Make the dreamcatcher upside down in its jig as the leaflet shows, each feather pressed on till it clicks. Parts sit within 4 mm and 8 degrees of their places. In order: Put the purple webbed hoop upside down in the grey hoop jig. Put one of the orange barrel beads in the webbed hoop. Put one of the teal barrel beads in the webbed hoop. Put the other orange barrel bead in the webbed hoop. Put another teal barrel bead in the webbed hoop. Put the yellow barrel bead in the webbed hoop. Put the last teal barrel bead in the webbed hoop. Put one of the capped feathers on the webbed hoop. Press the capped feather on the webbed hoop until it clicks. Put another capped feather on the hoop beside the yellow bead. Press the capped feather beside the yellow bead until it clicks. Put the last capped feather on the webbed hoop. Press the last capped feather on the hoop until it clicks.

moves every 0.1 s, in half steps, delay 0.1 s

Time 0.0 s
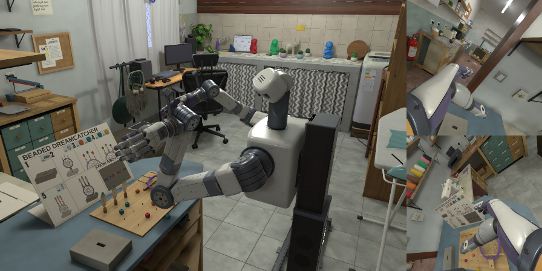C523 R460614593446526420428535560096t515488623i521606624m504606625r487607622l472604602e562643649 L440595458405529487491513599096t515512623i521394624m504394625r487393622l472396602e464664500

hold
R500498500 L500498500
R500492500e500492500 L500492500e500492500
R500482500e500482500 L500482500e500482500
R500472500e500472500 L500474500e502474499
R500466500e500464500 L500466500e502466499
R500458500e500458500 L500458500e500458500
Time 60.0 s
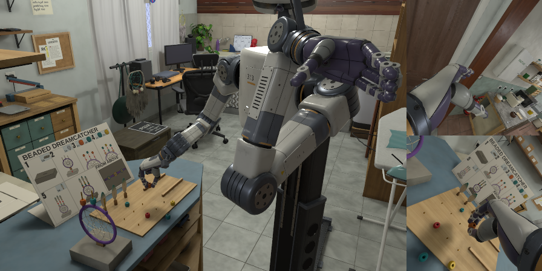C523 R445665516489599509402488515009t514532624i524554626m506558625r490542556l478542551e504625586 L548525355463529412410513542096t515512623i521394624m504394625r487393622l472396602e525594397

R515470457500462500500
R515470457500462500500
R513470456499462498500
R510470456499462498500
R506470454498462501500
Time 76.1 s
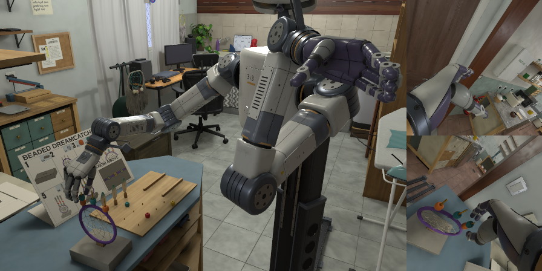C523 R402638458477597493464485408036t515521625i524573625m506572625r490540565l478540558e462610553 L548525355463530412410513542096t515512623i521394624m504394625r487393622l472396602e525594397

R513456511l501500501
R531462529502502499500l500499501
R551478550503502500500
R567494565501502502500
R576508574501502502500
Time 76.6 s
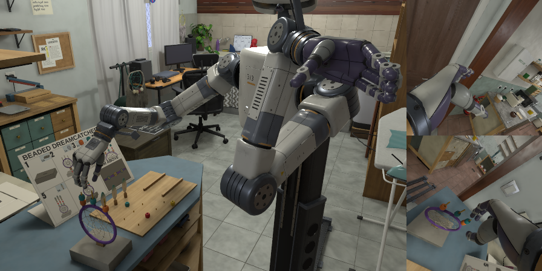C523 R410630465476597495463486408036t515521625i524573625m506572625r490540566l478539559e462608560 L548525355463530412410513542096t515512623i521394624m504394625r487393622l472396602e525594397

R580522576503504500500
R581534574503504500500
R577544572503502500500
R575548569501502502500
R571554567501502502500
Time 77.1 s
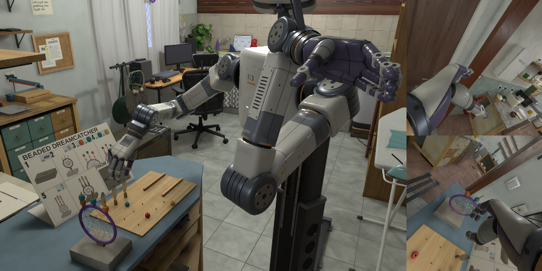C523 R431637485474597497460486409036t515521625i524573625m506572625r490540566l478539559e474607584 L548525355463530412410513542096t515512623i521394624m504394625r487393622l472396602e525594397

R569562564503502500500
R566566563504502502500
R566570561504502502500
R564574557501504502500
R560576555501504502500
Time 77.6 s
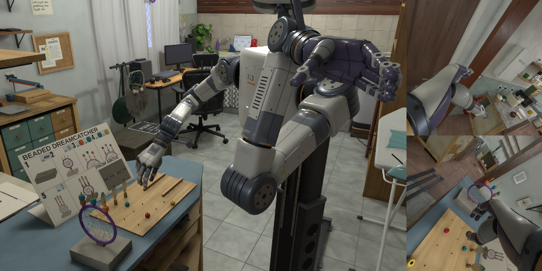C523 R449654502472596499459487410036t515521625i524573625m506572625r490540566l478539559e490601603 L548525355463529412410513542096t515512623i521394624m504394625r487393622l472396602e525594397

R560580555503502500500
R557580555504502502500
R551578550
R546570543501502502500
R532554531503502500500
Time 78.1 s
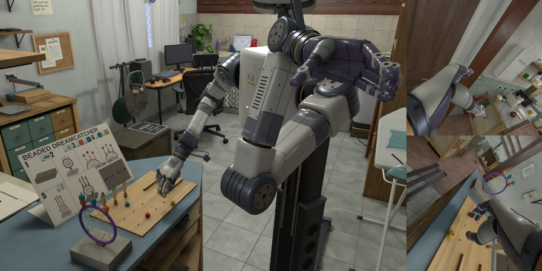C523 R463675516471596501457488411036t515521625i524573625m506572625r490540566l478539559e509602611 L548525355463530412410513542096t515512623i521394624m504394625r487393622l472396602e525594397

R521536519
R509518509
R504510505500502500500
hold
hold
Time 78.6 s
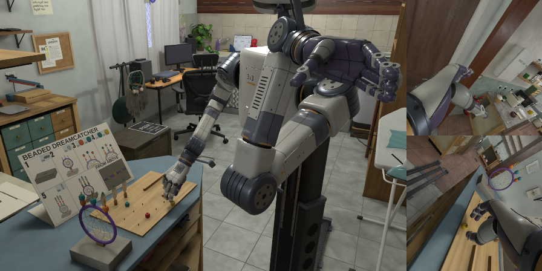C523 R467682520470595502456488411036t515521625i524573625m506572625r490540566l478539559e518604611 L548525355463530412410513542096t515512623i521394624m504394625r487393622l472396602e525594397

hold
R499516498t500506500i500495500m500495500
R499534498
R500538500i500495500m500495500
R500530500t500505500i500495500m500495500
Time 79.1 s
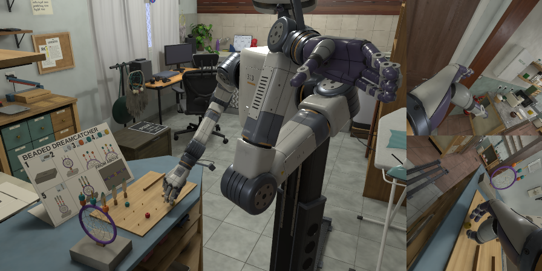C523 R467686520470595502456488411027t515526625i524568625m506568625r490540566l478539559e519606610 L548525355463530412410513542096t515512623i521394624m504394625r487393622l472396602e525594397

R502516499t500505500i500495500m500495500
Rt500505500i500494500m500495500
Rt501505500i500494500m500495500
Rt502506500i500494500m500495500
Rt502506500i500494500m500495500
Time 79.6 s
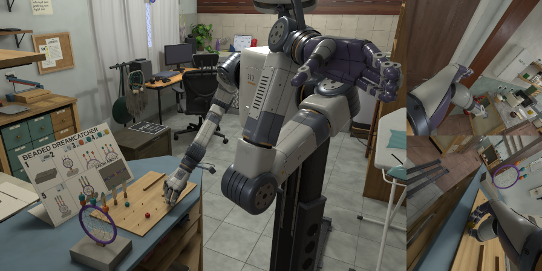C523 R467688520470595502456488411014t513531625i524560626m506561625r490540566l478539559e521608608 L549525355463529412410513542096t515512623i521394624m504394625r487393622l472396602e525594397

Rt502503500i499498500m500499500
Rt502507498i499498499m500498499r500500499
R498506501t502512496i498496498m500496497r500500497l501501498
Rt503514495i499494497m500494497
R497502500i499494498r500500497l501501497
R497488500r500500497
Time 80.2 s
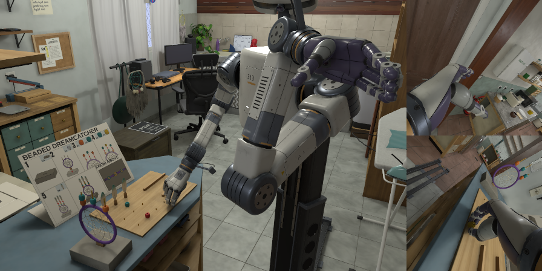C523 R467689520470595502456488411011t513533624i524559626m506559625r490540564l479540558e521608608 L549525355463529412410513542096t515512623i521394624m504394625r487393622l472396602e525594397

R495472496l500500498
R485458483500498500500t502507498i498494498m500497498r500500497l500500498
R474448467m500497499l500500498
R459438451500498500500r500501497l500501498
R450430438500498500500i499494498l500501498
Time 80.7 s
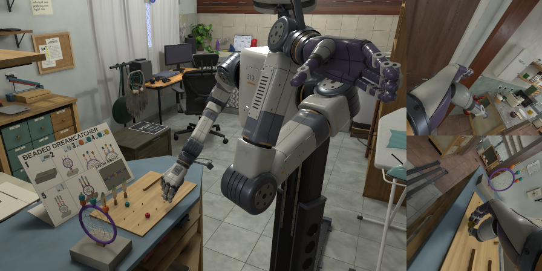C523 R464681516470595502456488411011t514533624i524560626m506559625r490540560l479540555e514606609 L548524355463529412410513542096t515512623i521394624m504394625r487393622l472396602e525594397

R445426431500496500500
R446428433500496500500t501508498r500501498l500501498
R446428433
R444428430500498500500
R443428428500496500500r499501499
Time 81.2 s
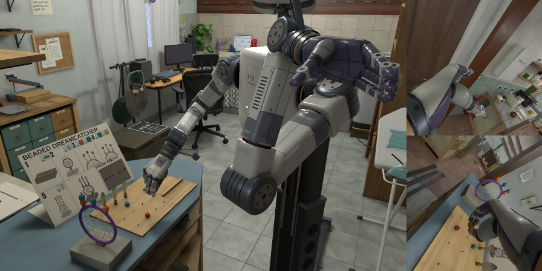C523 R450662499470595502458489410011t514533624i524559626m506559625r490541557l478542552e496609600 L548525355463530412410513542096t515512623i521394624m504394625r487393622l472396602e525594397

R443430428
R443432428498496501500
R443432428
R442432431500498500500
R443434428499498498500
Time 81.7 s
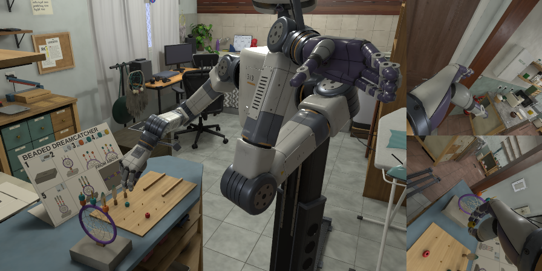C523 R435643480470595501461488409011t513533624i524559626m506559625r489542556l478542551e478614580 L548525355463530412410513542096t515512623i521394624m504394625r487393622l472396602e525594397

R442436426499496498500
R440440425
R444448430
R449458436500498503500t502510498i499494498r500501500
R461476454t502508498
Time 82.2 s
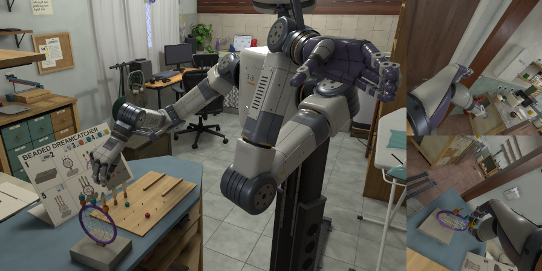C523 R420627460471596500463489408011t513533624i524559626m506559625r489542556l478542551e464612557 L548525355463530412410513542096t515512623i521394624m504394625r487393622l472396602e525594397

R476494470t502509498
R489504488t502510497i498493498m500496498
R496504498t502507498i498495498m500497498
R498504501
R500502500
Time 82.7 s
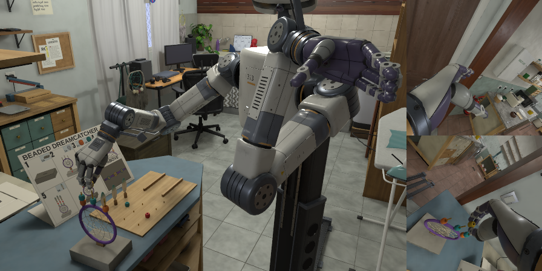C523 R414625453470595500464488407010t513533624i524559626m506558625r490543556l478542551e461610549 L548525355463530412410513542096t515512623i521394624m504394625r487393622l472396602e525594397

Rt502508498m500498499
hold
R500502500500498497500
R497506500499498488500
R494512502498500480500
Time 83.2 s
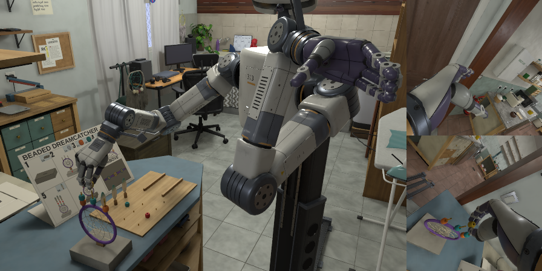C523 R414625453470595500464488407011t514533624i524559625m506559624r490543556l478542551e461610549 L548525355463530412410513542096t515512623i521394624m504394625r487393622l472396602e525594397

R496518501499500481500
R497522500499500488500
R499528498
R500534500
R501532502
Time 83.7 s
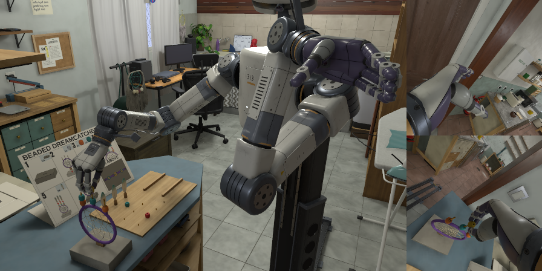C523 R413630453482598498463492407011t514533624i524559625m506559624r490543556l478542551e461610548 L548525355463530412410513542096t515512623i521394624m504394625r487393622l472396602e525594397

R500526500
R500514500
hold
hold
hold
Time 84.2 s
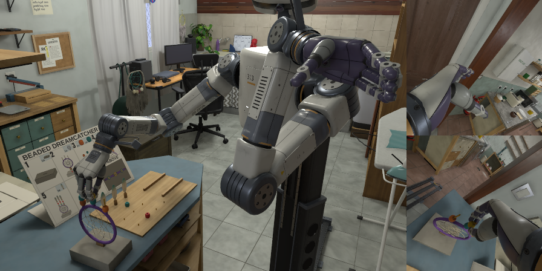C523 R413636453482598498463492407011t514533624i524559625m506559625r490543556l478542551e463612548 L548525355463529412410513542096t515512623i521394624m504394625r487393622l472396602e525594397

R500502500502500499500t501504499i500497499m500499500
Rt501500500i500499500m500499500
Rt500498500i500502500m500502500
Rt500496500i500504500m500504500
Rt500490500i500511500m500512500r500499502l500499501
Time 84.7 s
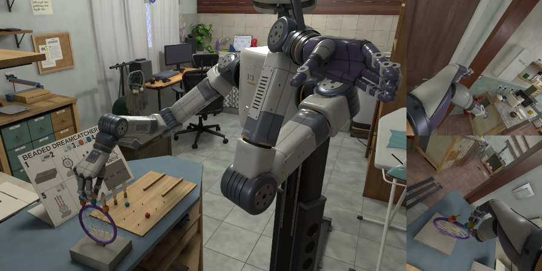C523 R413636453483598499463493407014t514531625i524560625m506560625r490543556l478542551e463612548 L548525355463530412410513542096t515512623i521394624m504394625r487393622l472396602e525594397

Rt501489500i500512500m500513500r500500504l501498505
Rt501493500m500509500r500498506l500499503
Ri499503500r500499503l501498503
Rr500500502l501498503
Rr500500502l501499503
R500492500
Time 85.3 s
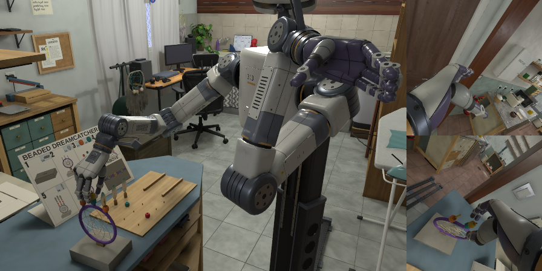C523 R413636453483598499463493407036t514521624i523572625m506572625r490541562l479538557e463612548 L548525355463530412410513542096t515512623i521394624m504394625r487393622l472396602e525594397

R500480500r500500502l500500502
R500464503r500500502
R499448506
R502450516498502501500r500499501
R505468534500502503500r500499501
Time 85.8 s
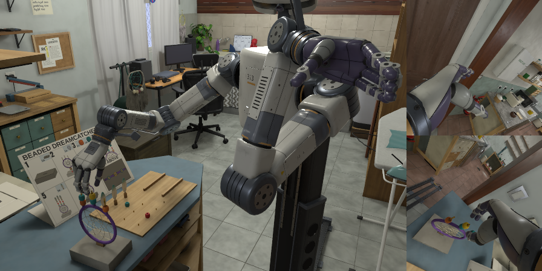C523 R413627454482598499463492407036t514521624i523572625m506572625r490541565l478538559e461610548 L548525355463530412410513542096t515512623i521394624m504394625r487393622l472396602e525594397

R507496557501502502500
R509522577500502503500
R510546589501504504500
R511560591
R509566587501502504500
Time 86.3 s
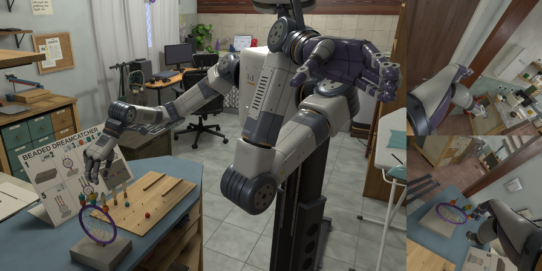C523 R415631472479598499461491408036t514521624i523572625m506572625r490540566l478538559e465610564 L548525355463529412410513542096t515512623i521394624m504394625r487393622l472396602e525594397

R510570585501502504500
R510574582501504504500
R510576579501504504500
R509580577501504504500
R508580576501504504500
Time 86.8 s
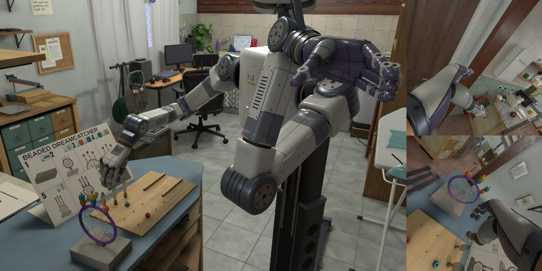C523 R418650494475597500459490409036t514521624i523572625m506572625r490540566l478538559e478609586 L548525355463530412410513542096t515512623i521394624m504394625r487393622l472396602e525594397

R510584575
R509584570501502504500
R508584566501504504500
R507578554501504504500
R504564539
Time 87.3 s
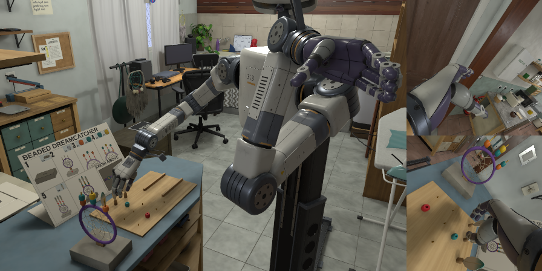C523 R420672513472596501457488411036t514521624i523572625m506572625r490540566l478538559e488607598 L548525355463530412410513542096t515512623i521394624m504394625r487393622l472396602e525594397

R504546522
R503526510501500502500
R501514504
hold
R500502500
